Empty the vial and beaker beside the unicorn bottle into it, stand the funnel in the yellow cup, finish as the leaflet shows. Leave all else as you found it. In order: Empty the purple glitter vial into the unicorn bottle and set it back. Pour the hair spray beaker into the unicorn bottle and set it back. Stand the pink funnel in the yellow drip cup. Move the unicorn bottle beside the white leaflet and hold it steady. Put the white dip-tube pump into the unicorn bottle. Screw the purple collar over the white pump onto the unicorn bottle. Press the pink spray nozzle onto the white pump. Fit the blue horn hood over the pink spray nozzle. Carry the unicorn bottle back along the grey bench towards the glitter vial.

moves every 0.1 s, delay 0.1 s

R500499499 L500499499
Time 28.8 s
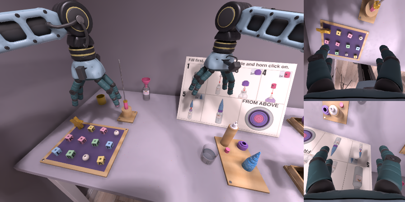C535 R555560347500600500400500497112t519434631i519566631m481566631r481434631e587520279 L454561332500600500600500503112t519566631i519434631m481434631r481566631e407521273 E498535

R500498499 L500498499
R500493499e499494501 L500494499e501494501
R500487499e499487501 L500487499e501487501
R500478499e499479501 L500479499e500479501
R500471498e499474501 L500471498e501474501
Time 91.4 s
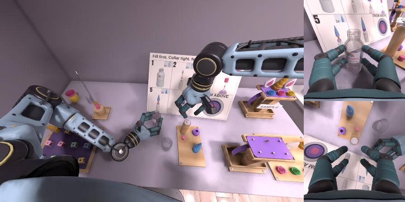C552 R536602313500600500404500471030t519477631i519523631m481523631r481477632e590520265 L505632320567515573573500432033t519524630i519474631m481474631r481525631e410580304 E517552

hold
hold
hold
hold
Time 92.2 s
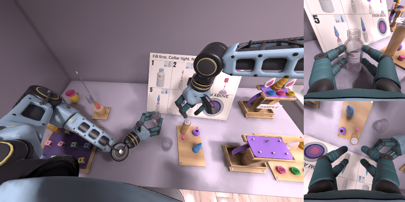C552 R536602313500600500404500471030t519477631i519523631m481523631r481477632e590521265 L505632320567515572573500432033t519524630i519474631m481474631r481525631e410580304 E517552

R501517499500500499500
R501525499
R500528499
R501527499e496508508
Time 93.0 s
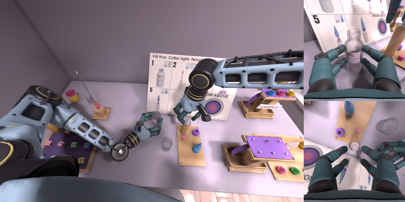C552 R536613313501600500404501471030t519477631i519523631m481523631r481477632e589525269 L505632320567515572573500432033t519524630i519474631m481474631r481525631e410581304 E517552

Rt500505500i500495500m500495500r500506500
hold
Rt500506500i500495500m500495500r500506500
Rt500506500i500495500m500495500r500506500
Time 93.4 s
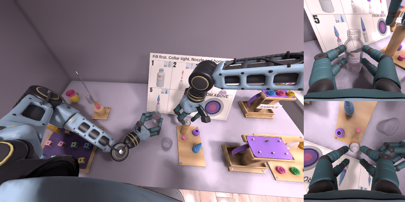C552 R536614312501600500404501471023t519481631i519520631m481520631r481480632e589525269 L505632320567515572573500432033t519524630i519474631m481474631r481525631e410581304 E517552

Rt500506500i500495500m500495500r500506500
Rt500506500i500495500m500495500r500506500
Rt500506500i500495500m500495500r500506500
Rt500506500i500495500m500495500r500506500
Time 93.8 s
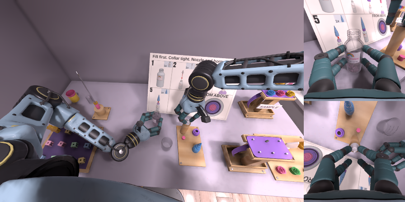C552 R536614312501600500404501471011t519488631i519515631m481515631r481487632e589525269 L505632320567515572573500432033t519524630i519474631m481474631r481525631e410581304 E517552

Rt500500499i500499500m500495500r500506500
Rm500495500r500506499
Rm500495500
Rt500502499i500496498m500499499r500502499
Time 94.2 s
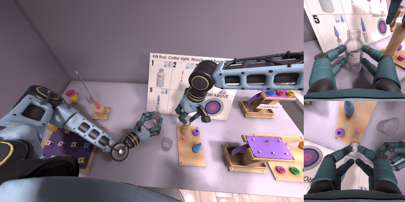C552 R536614312501600500404501471010t519488631i519514632m481509631r481493631e589525269 L505632320567515572573500432033t519524630i519474631m481474631r481525631e410581304 E517552

Rt500508497i500488495m500491495r500510495
Rt500513494i500480490m500483490r500518490
Rt500517492i500475487m500477487r500523486
hold
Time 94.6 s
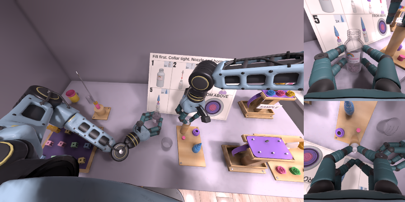C552 R536614312501600500404501471007t519490630i519513631m481507630r481496630e589525269 L505632320567515572573500432033t519524630i519474631m481474631r481525631e410581304 E517552

Rt500515493m500479488
hold
hold
R500486500
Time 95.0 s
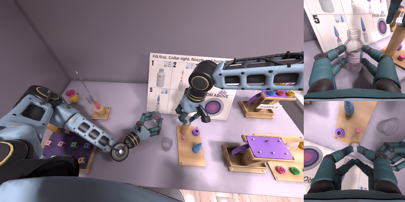C552 R536614312501600500404501471006t519490630i519512631m481506630r481496630e589525269 L505632320567515572573500432033t519524630i519474631m481474631r481525631e410581304 E517552

R500471500
R500455499
R500447499e504481485
R500444499e502480484
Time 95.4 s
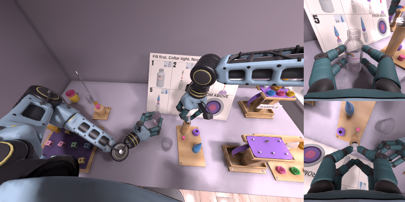C552 R536607313501600500404501471006t519490630i519512631m481506630r481496630e590523267 L505632320567515572573500432033t519524630i519474631m481474631r481525631e410581304 E517552

R499445500500501500500e499481486
R491455503500503500500e492485493
R481467507500506500500e483490503
R464481515500512500500e467495515
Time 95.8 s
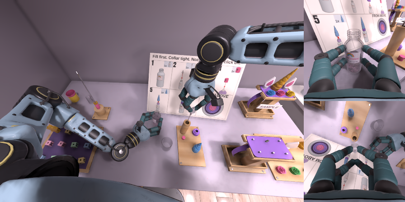C552 R536591313500600500404501472006t519490630i519512631m481506630r481496630e590517263 L505632320567515572573500432033t519524630i519474631m481474631r481525631e410581304 E517552

R449490522500517500500e452499523
R439497526500521500500e442504527
R436501526501521501500e439509526
R444505522501519501500e446512521
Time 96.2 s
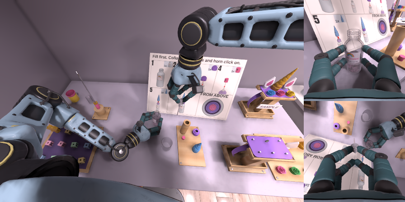C552 R523586319501600500401501487006t519490630i519512631m481506630r481496630e577516268 L505632320567515572573500432033t519524630i519474631m481474631r481525631e410581304 E517552

R457508517501514501500e458512515
R474507510501509501500 Lt500480493m500533485r500468486
hold
hold
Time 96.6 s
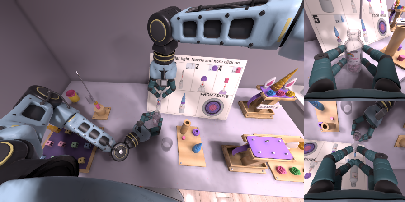C552 R508588325501600499400501504006t519490630i519512631m481506630r481496630e563519274 L505632320567515572573500432033t519524630i519474631m481474631r481525631e411581304 E517552

hold
hold
R499507498
R499516497
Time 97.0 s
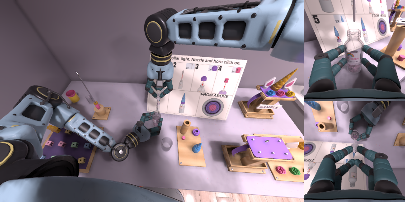C552 R506588326500600500400500506006t519490630i519512631m481506630r481496630e562519274 L505632320567515572573500432033t519524631i519474631m481474631r481525631e410581304 E517552

R499528497
R500536497
R500540498e498514507
R501541498e497515507
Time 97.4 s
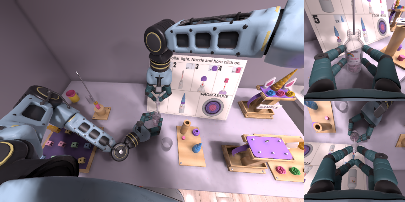C552 R506595325500600500400500506006t519490630i519512631m481506630r481496630e562522276 L505632320567515572573500432033t519524631i519474631m481474631r481525631e410581304 E517552

R501534499501500501500e497513507
R501528499e498511506
R501521499
R501518498
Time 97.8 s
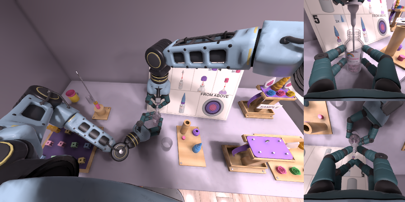C552 R506606325500600500400500506006t519490630i519512631m481506630r481496630e561526278 L505632320567515572573500432033t519524631i519474631m481474631r481525631e410581304 E517552

R501516498500500500500
R500515499t500511495i500481491m500484491r500516491
R500511499t500504499i500493498m500494498r500506498
Rt500499500i500501500m500501500r500499500
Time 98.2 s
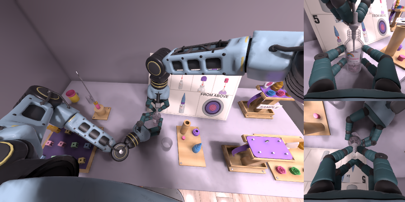C552 R506612325500600500400500506006t519490630i519513631m481507630r481496630e561528279 L505632320567515572573500432033t519524631i519474631m481474631r481525631e410581304 E517552

R501502499t500497500i500503500m500503500r500497500
Rt500495500i500505500m500505500r500495500
Rt500492500i500507500m500508500r500489500
Rt500495500i500504499m500508500
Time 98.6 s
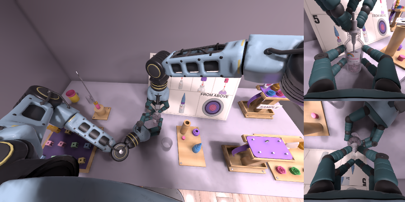C552 R506614325500600500400500506012t519487630i519516631m481510630r481493631e560529279 L505632320567515572573500432033t519524631i519474631m481474631r481525631e410581304 E517552

Ri500500499r500492500
Ri500499500m500503500
hold
Rr500499500
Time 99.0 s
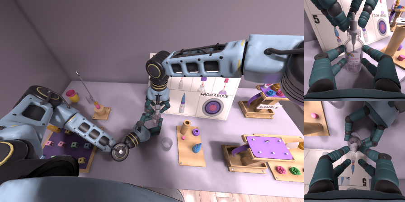C552 R506614325500600500400500506020t519482631i519519631m481517631r481483631e560529279 L505632320567515572573500432033t519524631i519474631m481474631r481525631e410581304 E517552

hold
hold
R501486499
R503474499500501500500t500493500i500506500m500508500r500493500
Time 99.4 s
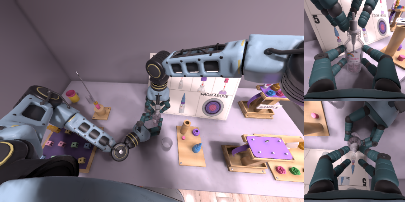C552 R506614325500600500400500506020t519482630i519519631m481517631r481482631e560529279 L505632320567515572573500432033t519524631i519474631m481474631r481525631e410581304 E517552

R511469498499505501500t500488500i500511500m500513500r500487500e511484492
R523473496498511501500e519484490
R542485493496519502500i500507500m500507500e532485488
R558496490496526502500r500497500e543488485
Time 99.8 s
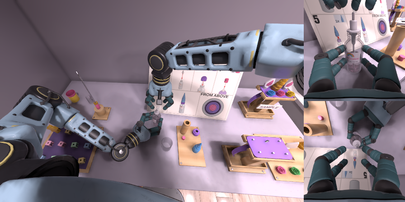C552 R508606325499600500401499510038t519472631i519527631m481527631r481473631e564525277 L505632320568515572573500432033t519524631i519474631m481474631r481525631e411581304 E517552

R570508488496531502500e552493483
R576517486496534501500e557501482
R577524484498536500500e560510481
R574530481499536498500e560518479
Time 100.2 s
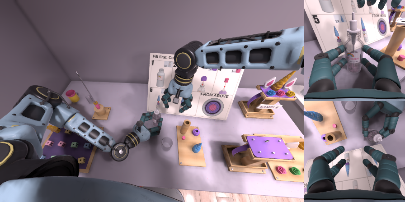C552 R527607322496600497408498539043t519470631i519529631m481529631r481470631e578522272 L505632320568515572573500432033t519524631i519474631m481474631r481525631e410581304 E517552

R567535476501534497500e557524478
R557538471501531496500e553529477
R542537471502524496500e542529481
R527532475502517497500e531527486
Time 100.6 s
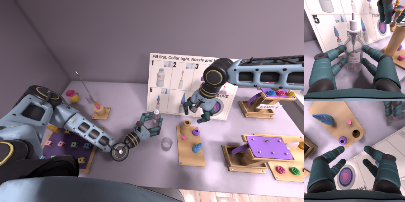C552 R549617316497600498429499570043t519470631i519530631m481530631r481470631e597528266 L505632320567515572573500432033t519524631i519474631m481474631r481525631e410581304 E517552

R515522483e517517492
R507512491501505498500e509510496
hold
R500501498
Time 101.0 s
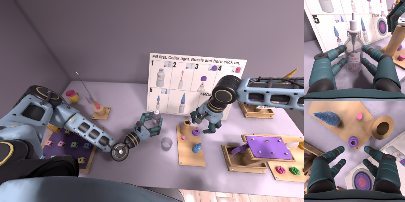C552 R556625310499600500440499580043t519470631i519530631m481530631r481470631e604535262 L505632320567515572573500432033t519524631i519474631m481474631r481525631e410581304 E517552

R500500499500500500500
hold
hold
R500508499e502510502
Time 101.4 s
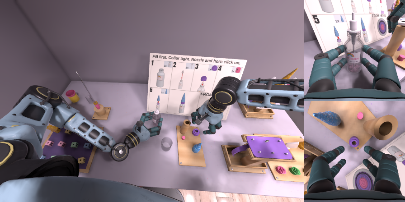C552 R556625309500600500440500580043t519470631i519530631m481530631r481470631e605535262 L505632320567515572573500432033t519524631i519474631m481474631r481525631e410581304 E517552

R500517499e503518504
R500525499
R500528499
R499527499
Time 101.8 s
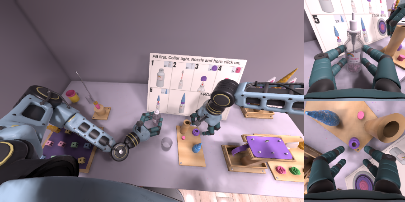C552 R556629309500600500440500580043t519470631i519530631m481530631r481470631e605539263 L505632320567515572573500432033t519524631i519474631m481474631r481525631e410581304 E517552

R499523499
R500515499
R500508499
hold
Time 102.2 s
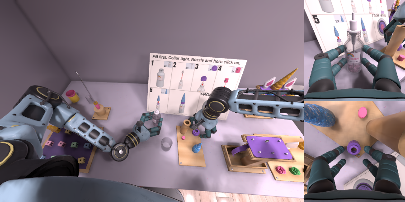C552 R556637309500600500440500580043t519470631i519530631m481530631r481470631e605543265 L505632320567515572573500432033t519524631i519474631m481474631r481525631e410581304 E517552

Rt500505500i500494500m500495500r500506500
Rt500511500i500488500m500489500r500512500 Lt500481494i501532486m501534485r501468485
Rt500511500m500489500
Rt500502500i500495499m500496499r500504499
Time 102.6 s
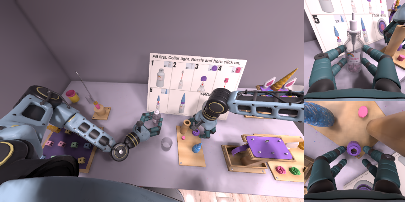C552 R556638309500600500440500580034t519475631i519525631m481526631r481475631e605544265 L505632320567515572573500432033t519524631i519474631m481474631r481525631e410581304 E517552

Rt500505498i500489496m500491497r500509497
Rt500511496i500480492m500484494r500516493
Rt500514495i500478491m500482493r500519492
Rt500516495i500477491m500485494r500515494
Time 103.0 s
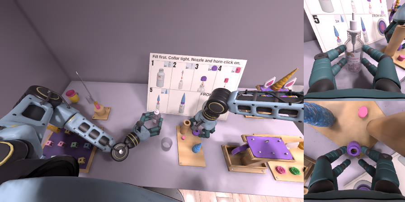C552 R556638309500600500440500580027t519478630i519521631m481515628r481486629e605544265 L505632320567515572573500432033t519524631i519474631m481474631r481525631e410581304 E517552

hold
Ri500477491m500493498r500506498
hold
hold
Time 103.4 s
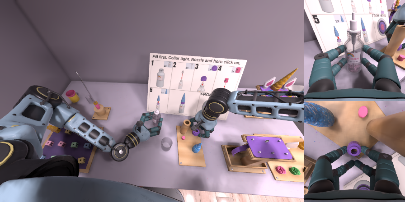C552 R556638309500600500440500580026t519479630i519521631m481506626r481494626e605544265 L505632320567515572573500432033t519524631i519474631m481474631r481525631e410581304 E517552

R500488500
R498477503500498500500
R493467514501492499500
R485464526501484499500
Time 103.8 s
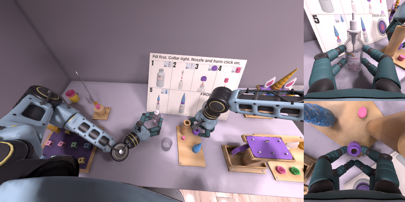C552 R556635309500600500440500580026t519479630i519521631m481506626r481494626e605543264 L505632320567515572573500432033t519524631i519474631m481474631r481525631e410581304 E517552

R472463537501475498500e472489521
R459462542501468499500e461491528
R445462537500463499500
R434463529499461500500
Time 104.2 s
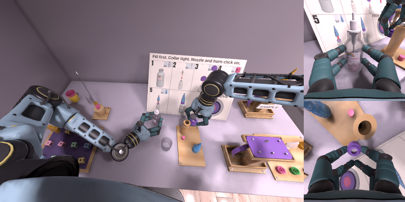C552 R549624319501600501424500565026t519479630i519521631m481506626r481494626e598539269 L505632320567515572573500432033t519524631i519474631m481474631r481525631e410581304 E517552

R427465520499460500500
R424466514499461501500e444499524
R424469509499462501500e442499520
R428472506499465501500e443499515
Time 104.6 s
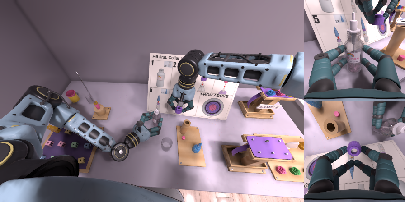C552 R528613327502600500404502529026t519479630i519521631m481506626r481494626e582539278 L505632320567515572573500432033t519524631i519474631m481474631r481525631e410581304 E517552

R438479503500471501500
R452485501500478502500
R470491499501486501500
hold
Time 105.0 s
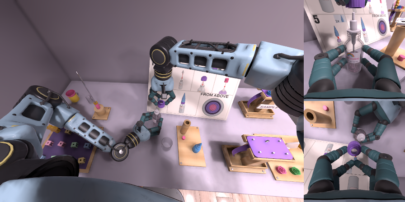C552 R508605329501600499400501495026t519479630i519521631m481506626r481494626e566538282 L505632320568515572573500432033t519524631i519475631m481474631r481525631e410581304 E517552

hold
hold
R500500499500500501500
hold
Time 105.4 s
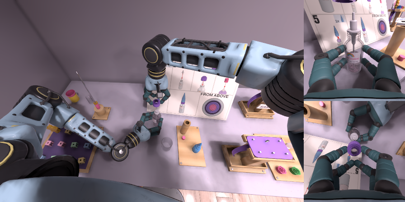C552 R504604329501600500401501489026t519479630i519521631m481506626r481494626e563539282 L505632320568515572573500432033t519524631i519474631m481474631r481525631e410581304 E517552

hold
R502504492
R504510485500500501500
R504517485
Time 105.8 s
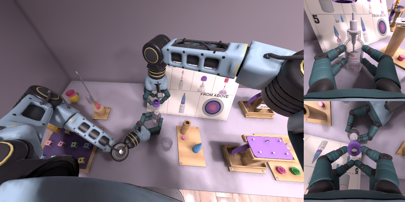C552 R504605329500600500401500489026t519479630i519521631m481506626r481494626e564539282 L505632320568515572573500432033t519524631i519475631m481474631r481525631e410581304 E517552

R503523489 Li501532487m501534485r501468485
R502523494
R501520497
R500516498e497506502
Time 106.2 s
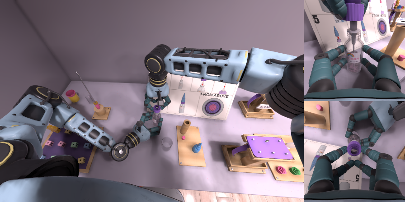C552 R505611326499600500401499489026t519479630i519521631m481506626r481494626e567541283 L505632320568515572573500432033t519524631i519474631m481474631r481525631e410581304 E517552

R501513499e496504502
R500509499
hold
hold
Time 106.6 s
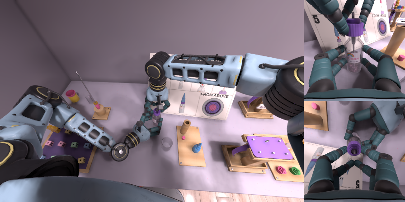C552 R505615325499600500401499489026t519479630i519521631m481506626r481494626e566542283 L505632320568515572573500432033t519524631i519474631m481474631r481525631e410581304 E517552

hold
hold
Lt499481494i501532487m501534485r501467485
Li501532487m501534485r501468485
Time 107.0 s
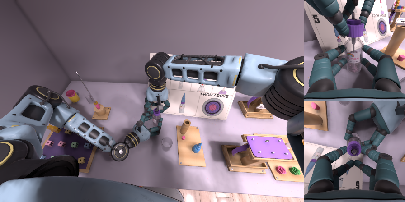C552 R505616325499600500401499489026t519479630i519521631m481506626r481494626e566542283 L505632320568515572573500432033t519524631i519474631m481474631r481525631e410581304 E517552

Li501532487m501534485r501468485
Li501532487m501534485r501468485
Lt500481494i501532487m501534485r501468485
hold
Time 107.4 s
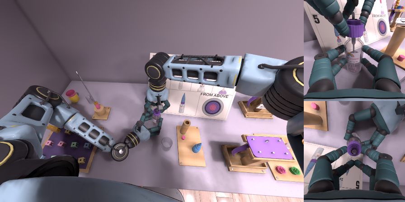C552 R505616325499600500401499489025t519479630i519521631m481506626r481494626e566542283 L505632320568515572573500432033t518524631i519474631m481474631r481525631e410581304 E517552

hold
hold
hold
hold
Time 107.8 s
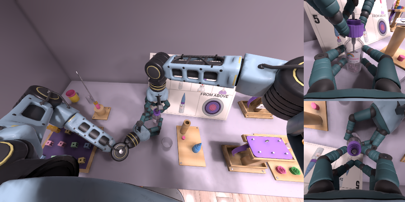C552 R505616325499600500401499489025t519479630i519521631m481506626r481494626e566542283 L505632320568515572573500432033t518524631i519474631m481474631r481525631e410581304 E517552

hold
hold
hold
hold
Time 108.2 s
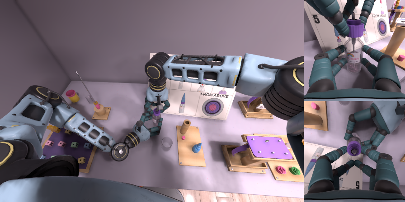C552 R505616325499600500401499489025t519479630i519521631m481506626r481494626e566542283 L505632320568515572573500432033t518524631i519474631m481474631r481525631e410581304 E517552

R505501499500524500500
R509502498500549500500t500522491i500467484m500484490r500516491e505494498
R512502496500569500500t500527488i500461478m500478485r500522486e507490497
R512501494501578500500t500528487i500460477m500477484r500523485e507486496
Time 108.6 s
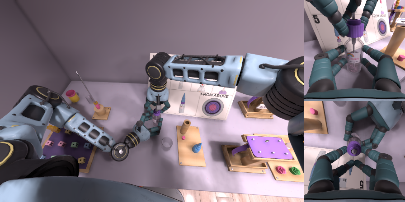C552 R506616325499600499400499507025t519479630i519520631m481506626r481494626e567542283 L505632320568515572573500432033t518524631i519475631m481474631r481525631e410581304 E517552

R511501491501582500500m500478485e508485495
R510501489500583500500t500527488e505483495
R507501487500584500500e503482494
R504501486500583500500i500461478r500521486e498481494
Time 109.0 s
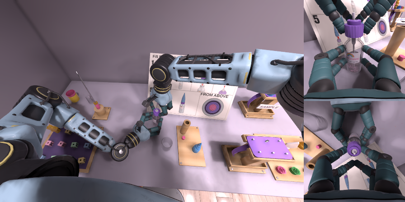C552 R509616323499600501438499579024t518479630i519520631m481505626r481495626e569537281 L505632320568515572573500432033t518524631i519475631m481474631r481525631e410581304 E517552

R501502485500583500500e495481494
R498502485500583500500t500526488m500479486e492481494
R495501486500584500500e487482495
R493502487500584500500t501525489i500461479m500480487r500520487e483482495
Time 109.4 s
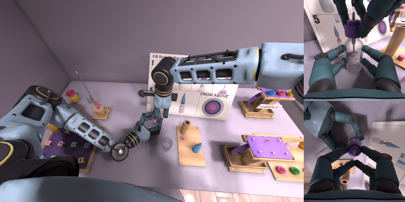C552 R510616319500600501521499598024t518480630i519520631m481505626r481495626e568531279 L505632320568515572573500432033t518524631i519474631m481474631r481525630e410581304 E517552

R490502490500583500500e479483495
R488501492500583500500e475484495
R487501495499583500500e473487495
R487501498499579500500t500519493i500469486m500484491r500515491e472489495
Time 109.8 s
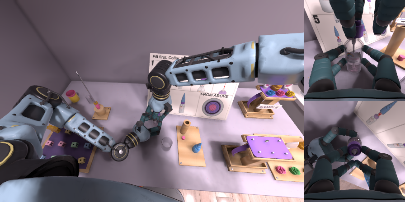C552 R507616316500600501589499546024t519480630i519521631m481505626r481495626e563525278 L505632320568515572573500432033t518524631i519474631m481474631r481525630e410581304 E517552

R490502499500559500500t500506498i500489496m500494497r500505497
R494502500500535500500t500499500i500501500m500501500r500499500
Rt500497500i500503500m500503500r500497500
R500501499t500495500i500503500m500504500r500496500
